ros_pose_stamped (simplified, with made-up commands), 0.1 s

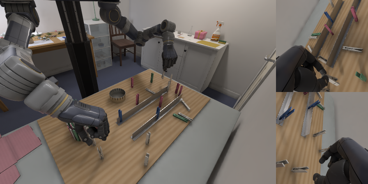R 708 -23 130, 30 -2 -95, 7 100 0, 13, tips 15 27 124, 15 67 125, 6 43 74, -10 40 66, -21 39 59. L 394 437 123, 0 0 -100, -94 33 0, 0, tips 16 -39 123, 16 -55 124, 6 -44 70, -10 -40 62, -21 -40 56. Base. Camera 942 -14 473, -70 36 -61, 42 90 4
right_pose: {position: {x: 0.7076, y: -0.0230, z: 0.1297}, orientation: {x: 0.032, y: 0.987, z: -0.003, w: 0.154}}
right_gripper: {position: 0.0134}
right_thumb: {thumb_x: 0.0149, thumb_y: 0.0266, thumb_z: 0.1241}
right_index: {index_x: 0.0154, index_y: 0.0666, index_z: 0.1251}
right_middle: {middle_x: 0.0064, middle_y: 0.0435, middle_z: 0.0740}
right_ring: {ring_x: -0.0096, ring_y: 0.0404, ring_z: 0.0662}
right_little: {little_x: -0.0212, little_y: 0.0392, little_z: 0.0594}
left_pose: {position: {x: 0.3940, y: 0.4365, z: 0.1227}, orientation: {x: -0.580, y: 0.815, z: 0.000, w: 0.000}}
left_gripper: {position: 0.0000}
left_thumb: {thumb_x: 0.0157, thumb_y: -0.0392, thumb_z: 0.1226}
left_index: {index_x: 0.0163, index_y: -0.0552, index_z: 0.1240}
left_middle: {middle_x: 0.0064, middle_y: -0.0436, middle_z: 0.0702}
left_ring: {ring_x: -0.0098, ring_y: -0.0402, ring_z: 0.0619}
left_little: {little_x: -0.0209, little_y: -0.0396, little_z: 0.0562}
base: {forward: 0.0000, left: 0.0000, turn_left: 0.000}

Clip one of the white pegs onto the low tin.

right_pose: {position: {x: 0.7073, y: -0.0231, z: 0.1292}, orientation: {x: 0.032, y: 0.987, z: -0.003, w: 0.154}}
right_thumb: {thumb_x: 0.0149, thumb_y: 0.0267, thumb_z: 0.1242}
right_index: {index_x: 0.0152, index_y: 0.0670, index_z: 0.1252}
right_middle: {middle_x: 0.0060, middle_y: 0.0435, middle_z: 0.0731}
right_ring: {ring_x: -0.0097, ring_y: 0.0407, ring_z: 0.0661}
right_little: {little_x: -0.0210, little_y: 0.0392, little_z: 0.0594}
left_pose: {position: {x: 0.3941, y: 0.4191, z: 0.1538}, orientation: {x: -0.551, y: 0.834, z: -0.004, w: 0.000}}
left_gripper: {position: 0.0006}
left_thumb: {thumb_x: 0.0167, thumb_y: -0.0512, thumb_z: 0.1186}
left_index: {index_x: 0.0180, index_y: -0.0430, index_z: 0.1190}
left_middle: {middle_x: 0.0064, middle_y: -0.0436, middle_z: 0.0671}
left_ring: {ring_x: -0.0098, ring_y: -0.0402, ring_z: 0.0589}
left_little: {little_x: -0.0209, little_y: -0.0396, little_z: 0.0542}
